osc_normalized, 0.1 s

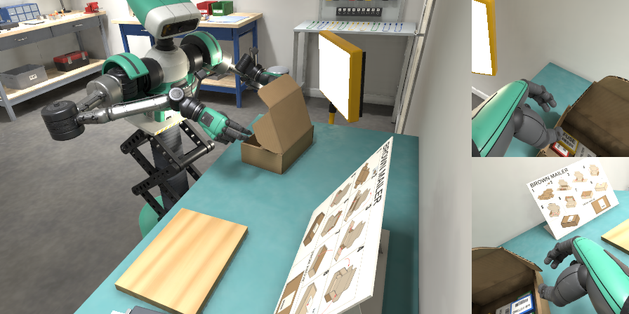R 554 -170 154, 46 68 -57, 84 -55 2, 34, tips 15 22 124, 24 71 126, 6 71 125, -10 40 66, -21 39 59. L 529 135 146, 64 -51 -58, -63 -78 -1, 34, tips 15 -22 125, 24 -71 125, 6 -71 125, -10 -40 66, -21 -39 59. Base. Camera 1082 -893 616, -52 67 -53, 81 59 -5

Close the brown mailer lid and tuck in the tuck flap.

[0.046, 0.042, 0.014, 0.000, 0.000, 0.000, 0.28, 0.000, 0.000, 0.000, 0.000, 0.000, 0.000, 0.000, 0.000, 0.000, 0.000, 0.000, 0.000, 0.000, 0.000, 0.000, 0.051, -0.023, 0.017, -0.005, -0.007, 0.021, 0.29, 0.000, 0.000, 0.000, 0.000, 0.000, 0.000, 0.000, 0.000, 0.000, 0.000, 0.000, 0.000, 0.000, 0.000, 0.000, 0.000, 0.000, 0.000]
